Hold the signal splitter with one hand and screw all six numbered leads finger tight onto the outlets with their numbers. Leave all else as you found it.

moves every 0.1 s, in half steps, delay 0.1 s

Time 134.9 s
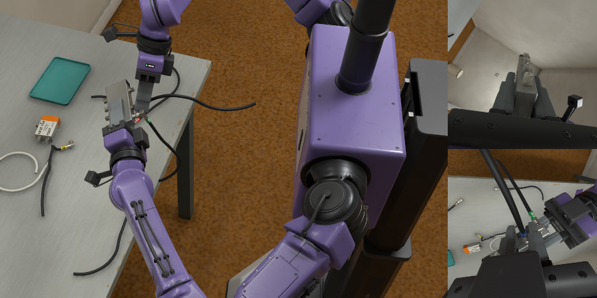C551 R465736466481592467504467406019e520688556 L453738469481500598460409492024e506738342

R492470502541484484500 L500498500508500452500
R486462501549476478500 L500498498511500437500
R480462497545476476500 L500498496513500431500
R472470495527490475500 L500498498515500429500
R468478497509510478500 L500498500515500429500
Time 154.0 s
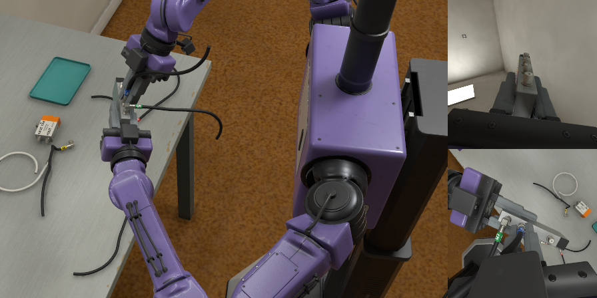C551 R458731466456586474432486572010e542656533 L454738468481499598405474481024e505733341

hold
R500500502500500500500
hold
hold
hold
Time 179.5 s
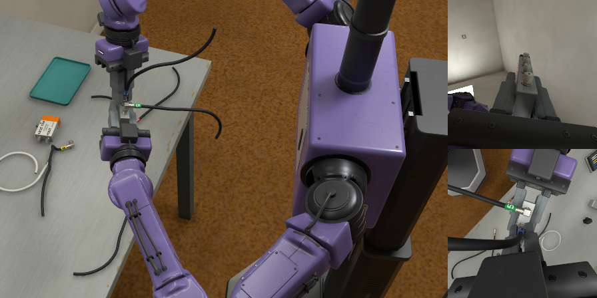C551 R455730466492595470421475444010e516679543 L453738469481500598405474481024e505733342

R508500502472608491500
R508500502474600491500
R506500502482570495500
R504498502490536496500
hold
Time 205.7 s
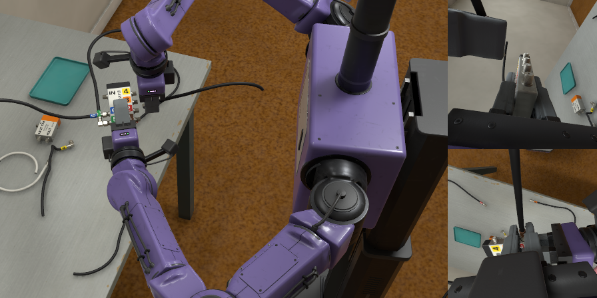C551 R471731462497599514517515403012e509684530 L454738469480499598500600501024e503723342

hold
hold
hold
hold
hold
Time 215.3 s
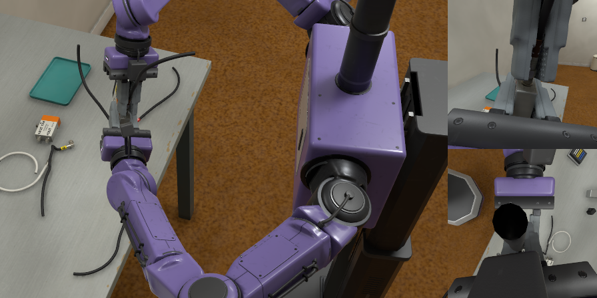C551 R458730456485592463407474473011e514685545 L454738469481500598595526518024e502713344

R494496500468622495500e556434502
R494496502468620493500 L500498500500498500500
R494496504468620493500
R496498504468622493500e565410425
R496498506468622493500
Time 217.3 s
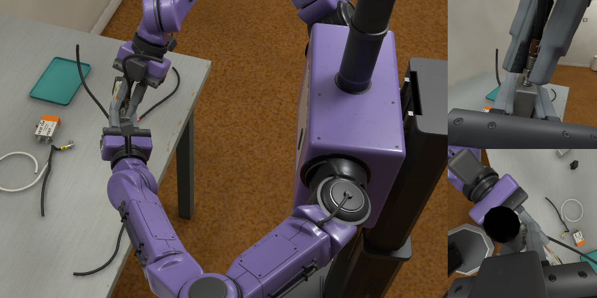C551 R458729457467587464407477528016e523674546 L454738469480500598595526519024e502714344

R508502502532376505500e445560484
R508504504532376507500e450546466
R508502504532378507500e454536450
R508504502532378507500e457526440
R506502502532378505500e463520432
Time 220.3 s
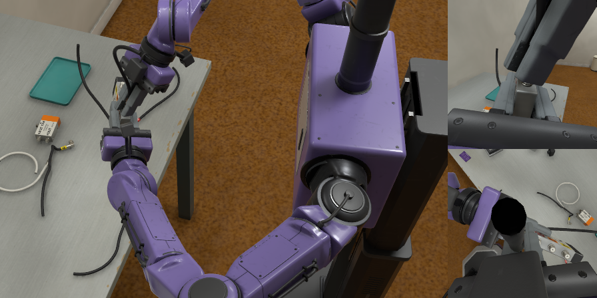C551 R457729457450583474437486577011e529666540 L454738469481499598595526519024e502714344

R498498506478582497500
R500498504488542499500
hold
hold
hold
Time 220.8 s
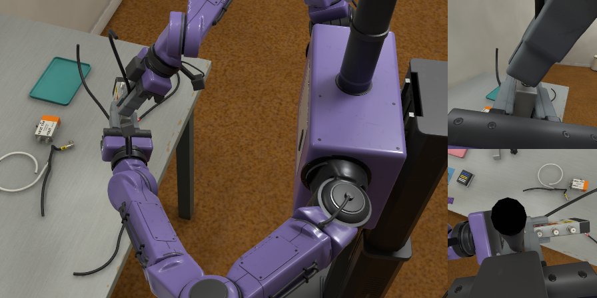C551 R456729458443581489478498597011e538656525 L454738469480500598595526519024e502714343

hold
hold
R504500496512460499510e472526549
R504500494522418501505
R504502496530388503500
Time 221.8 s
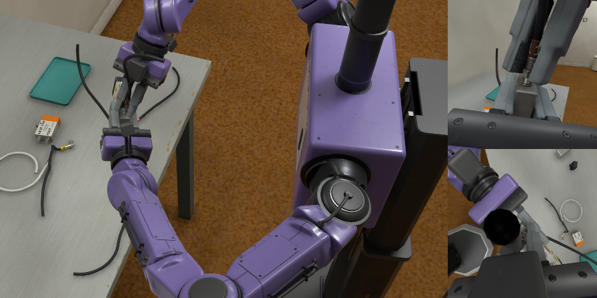C551 R458729457466587464407476528016e523674546 L454738469480500598595526519024e502714343

R508502500534378504500e445560480
R508504502532378505500e448544462
R508502502532378505500e454534450
R508502502532378505500e457524440
R508502504534378504500e463520432
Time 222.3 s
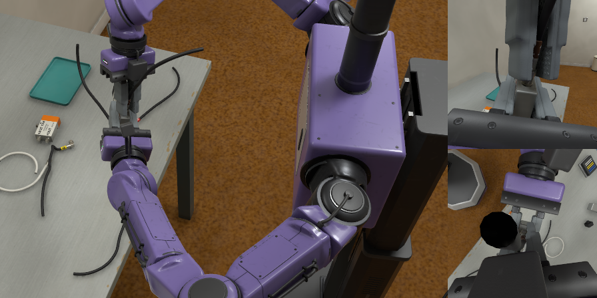C551 R459730457496595470425477437016e511687542 L454738469480500598595526519024e502714343

R506502506534378506500
R504502506534378506500
R502500506532384507500
R500500504524420503500
R500500502512460501500
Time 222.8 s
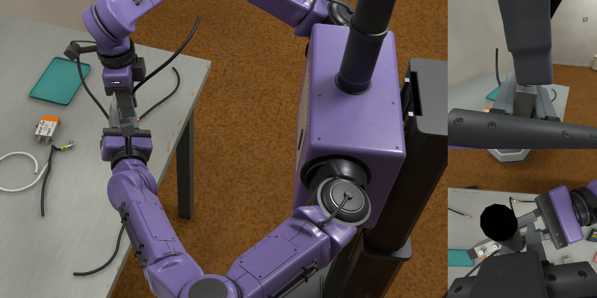C551 R460730458509600497506497400016e505690527 L454738469480500598595526519024e502714343

R500500502504488502500
hold
hold
R502500500
R502500498500506500484
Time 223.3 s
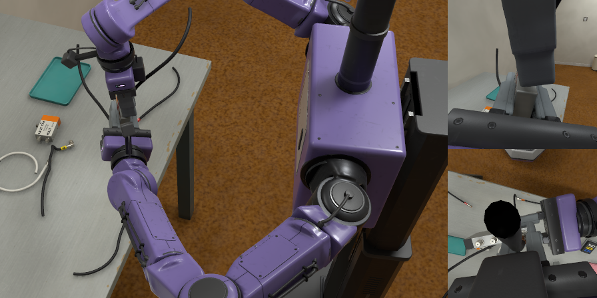C551 R460730459508600501516500401016e504690524 L454738469480500598595526519024e502714343

R502500498490538498500e501504520
R502500496478576497500
R500500496470606495500
R500498496468618495500e525490571
R500498494468622495500
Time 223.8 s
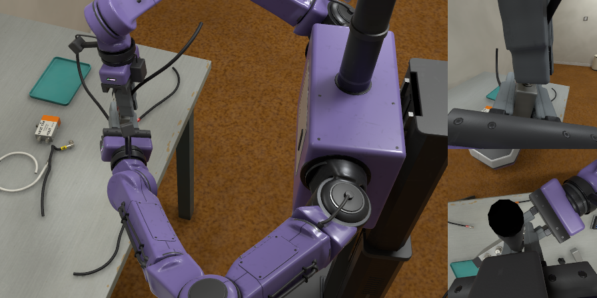C551 R460730458507599485471488405011e506689530 L454738469480500598595526519024e502714343

R498496492468622495500
R496496492468622493500e541476562
R494496494466622494500e544470552
R494496498466622496500
R494498500468622495500e553448524
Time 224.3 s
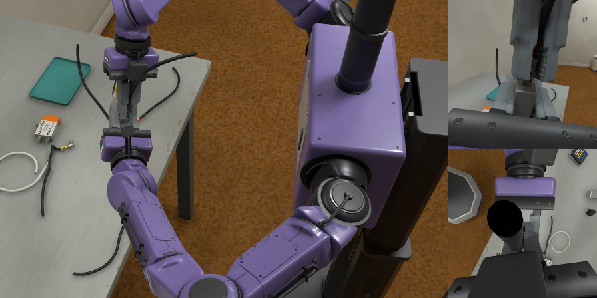C551 R458730456485592463408474471011e513685544 L454738469481500598595526519024e502714344

R494496500468622495500
R494496500468620493500
R494498502466620494500e560416455
R496498504466622494500e561414431
R496498506468622495500
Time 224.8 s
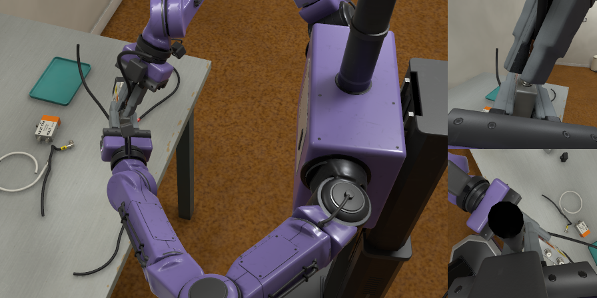C551 R457729457455584469423482562011e526670544 L454738469481499598595526519024e502714344

R498498508468618495500
R498498506476584497500e544452416
R500498502486546499500
R500500502
hold
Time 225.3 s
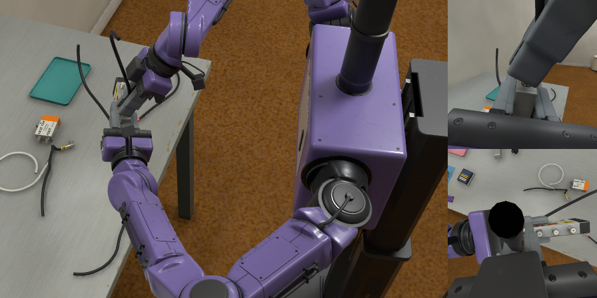C551 R456729457443581489477498597011e537656526 L454738468480500598595526519024e502714344

R500500502500500498500
hold
hold
hold
R502500500502492500510
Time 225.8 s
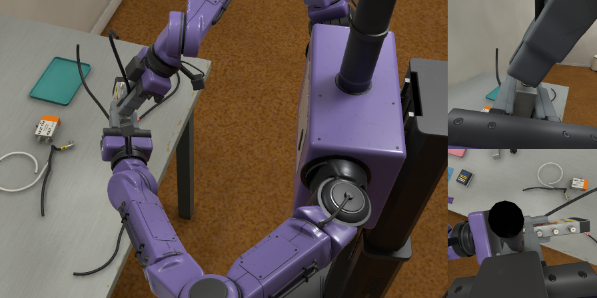C551 R456729458443581489478498597011e537656526 L454738469480500598595526519024e502714343

R502500498512458501505
R504500496522420503500e454550586
R504500496528392503500
R504502498532382505500
R504502498532378505500
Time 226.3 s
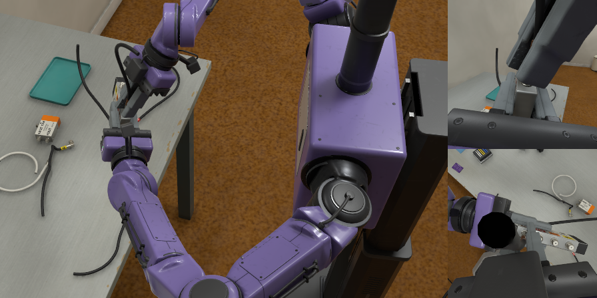C551 R457729457451583474436486575016e531663537 L454738469480500598595526519024e502714343

R506502496532378505500e436590551
R508502496532378505500
R508502498532378505500
R508502500532378505500e447556480
R508504502532378505500e448548464
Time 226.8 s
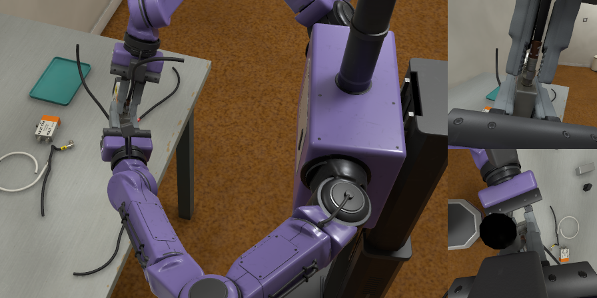C551 R458730457479590462404474490016e518681547 L454738469480500598595526519024e502714343

R508502502532378505500e452538450
R508502504534378506500e457526438
R506502504534378506500e463518432
R504502506534378506500
R504502506534378504500
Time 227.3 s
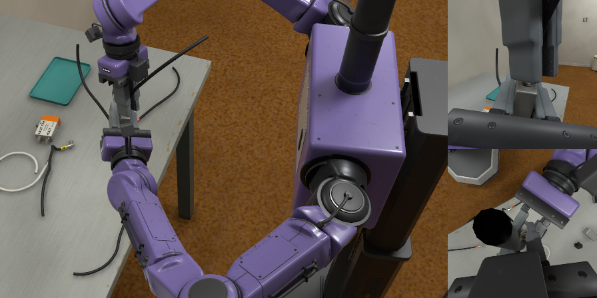C551 R460730457504598479454484413016e508689537 L454738469480500598595526519024e502714343

R502502506532384505500
R502502504522420503500e488508454
R500500502512460503500
R500500502504488502500
hold
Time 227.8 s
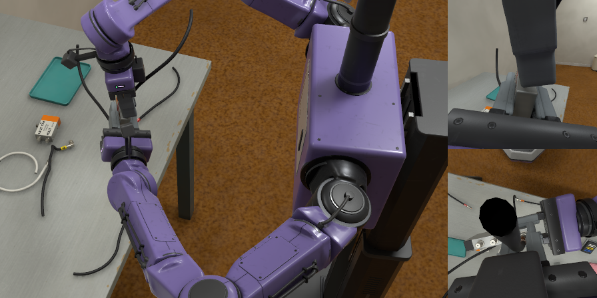C551 R460730458509600501516500401016e504690525 L454738468480500598595526519024e502714343

hold
R502500500
hold
R502498498496516500484
R502498498486554499500
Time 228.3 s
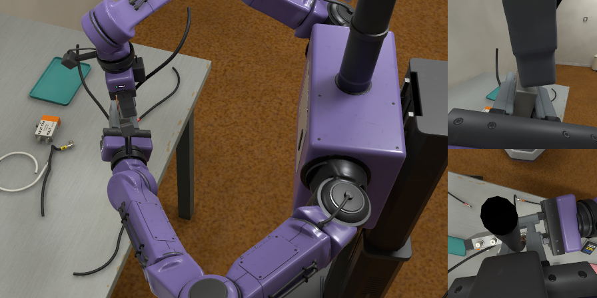C551 R460730458508600501516500401015e504690524 L454738469480500598595526519024e502714343

R500498496476590497500e514494551
R500498494468612495500
R498498494466620496500
R498496494468622495500e533486573
R496496494468622495500
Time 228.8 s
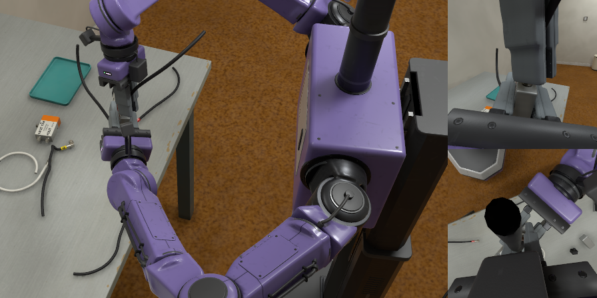C551 R459730457503597477448482417011e507689535 L453738469480500598595526519024e502714344

R496496494468622495500
R494496496466622496500e546464548
R494496498466622496500
R494496500466622494500
R494496502468620493500e556432494
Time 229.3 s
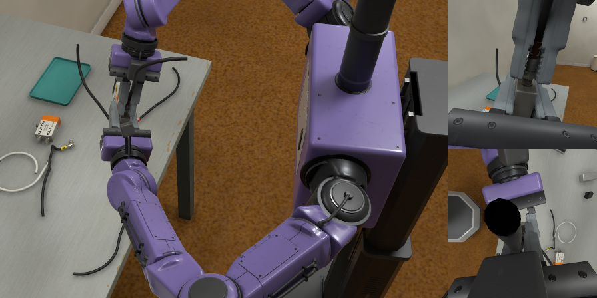C551 R458730456476589462404473498011e516682547 L454738469481500598595526519024e502714344

R494496502468620493500
R496496502468620493500e560416445
R496496504468622493500
R498498506468622493500e564416399
R498498508470608495500
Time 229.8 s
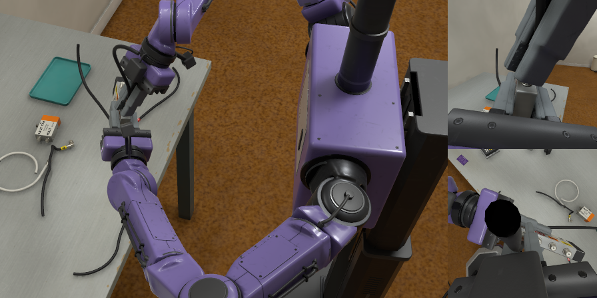C551 R457729457449583476442488580011e529665539 L454738469481499598595526519024e502714343

R500498506480570497500
hold
hold
hold
hold
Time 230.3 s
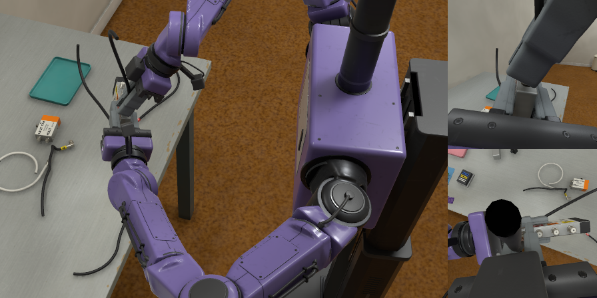C551 R456729458443581488478498597011e537656526 L454738469480500598595526519024e502714343

hold
R504500494512458501510
R504500494524418503505e452552586
R504500496530388505500
R502502500532380505500
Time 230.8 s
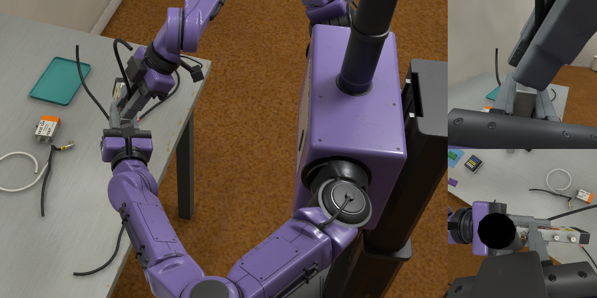C551 R457729457449583477443488581016e531663537 L454738468480500598595526519024e502714343

R504502498532378505500
R508502496532378505500e436590549
R508502494532378505500e439582527
R508502498532378505500e442572503
R508502502532378505500e447556480
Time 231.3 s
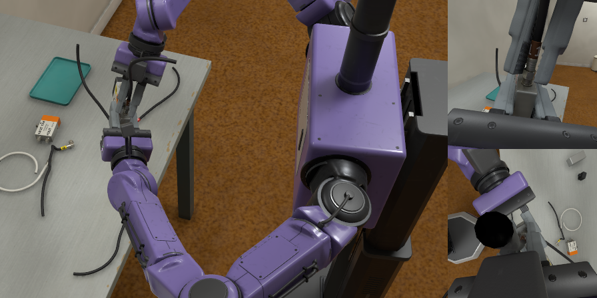C551 R458729456473589462404474509016e520678547 L454738468480499598595526519024e502714343

R508502502532378505500e450544462
R508502502532378507500e454534450
R508502502534378506500e457526438
R506502504534378506500
R506502506534378506500
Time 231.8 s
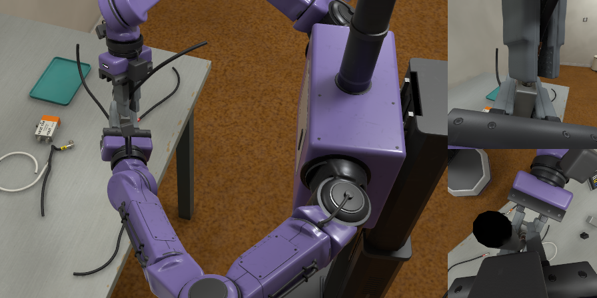C551 R459730457501597474439480424016e509688540 L454738469480500598595526519024e502714343

R504502508534378504500
R502502506532384505500e481510435
R500500504522420503500
R500500502512460503500
hold
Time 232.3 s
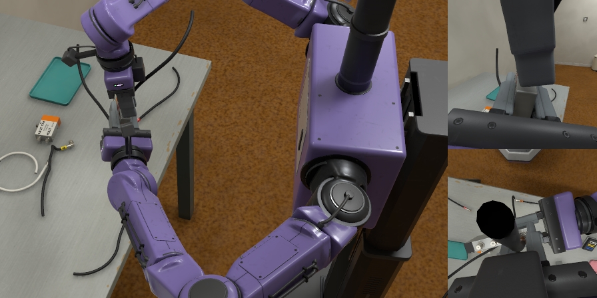C551 R460730458509600500514499401016e504690525 L454738468480500598595526519024e502714343

hold
hold
R502500500500500500500
R502500498500500500484
R502500498492528498500
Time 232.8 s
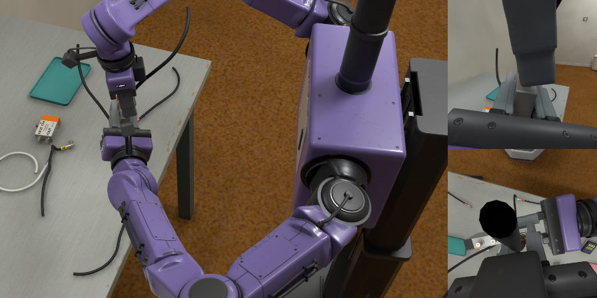C551 R460730459508600501516500401016e504690525 L454738469480500598595526519024e502714343

R500500496482570499500
R500500494472604497500e517494559
R500498494468618495500
R498498494466620496500
R498496494468620495500e533484569
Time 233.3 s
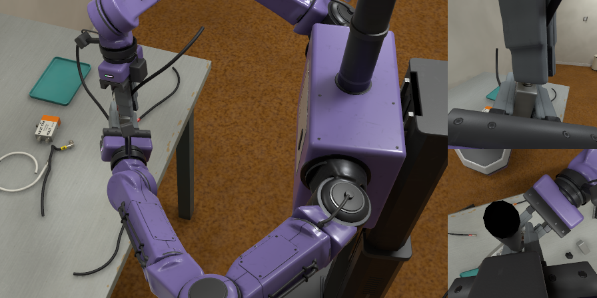C551 R460730457505598480457484411011e506689533 L454738469480500598595526519024e502714344

R496498494468620495500
R496496494468622493500
R494498496466622494500e548462542
R494496498468622493500
R494498500468620495500e552442508
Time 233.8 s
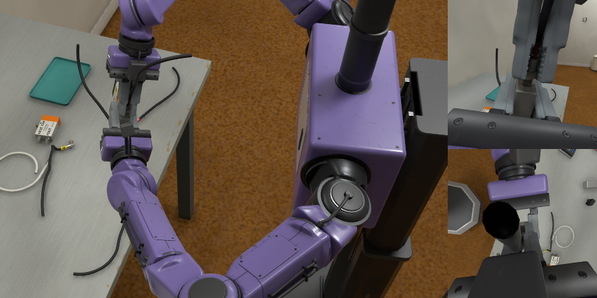C551 R458730456480590462405473487011e515684546 L454738469481500598595526519024e502714344

R494496500468620495500
R494498502466620494500
R496498504466622494500e561412437
R496498506466622494500
R498498506468620493500
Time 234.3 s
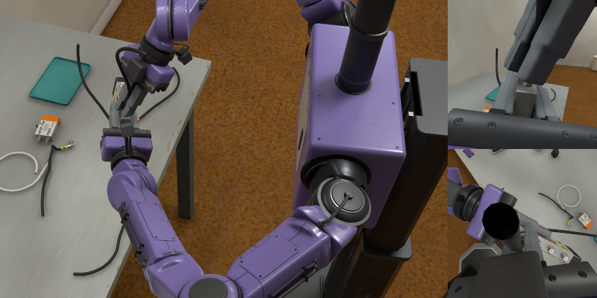C551 R457729457451583473433485573011e528668542 L454738469481499598595526519024e502714343

R498498506476592495500e546444410
R500500502486552497500
R500500502494520498500
hold
hold
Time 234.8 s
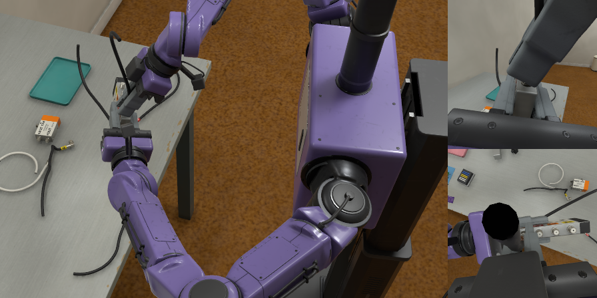C551 R456729458443581488477498597011e537657527 L454738468480500598595526519024e502714343

hold
hold
R504500494512458501510
R504502494522418503505
R504502496530388503500e437578607
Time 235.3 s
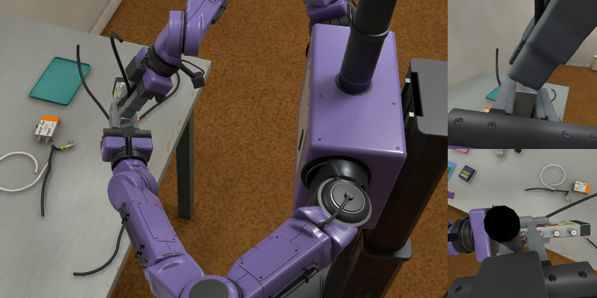C551 R457729457444582484465494594021e536657528 L454738468480500598595526519024e502714343

R502502500532380505500
R504502498532378505500
R506502496532378507500e438590549
R508502496532378505500
R508502498532378505500
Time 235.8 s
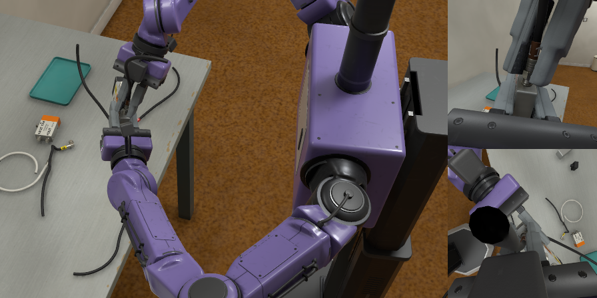C551 R458730456467587463407476527016e523675546 L454738469480500598595526519024e502714343

R508502502532378505500e447556478
R508502502532378507500e448546462
R508502502532378507500e452536450
R508502502534378506500e457526438
R506502504534378506500e463518430
